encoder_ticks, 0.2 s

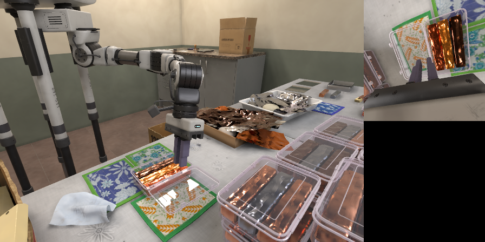R joints 9 86 87 68 -94 -78 -114, 682 -492 835, -10 -25 -96, -62 77 -14, 14. Torso joints 588. Camera 715 -956 1155, -5 91 -40, 100 5 -2
2154,3027,3038,2823,980,1157,747,14,588

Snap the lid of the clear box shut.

2123,2984,2984,2748,958,1187,883,0,588
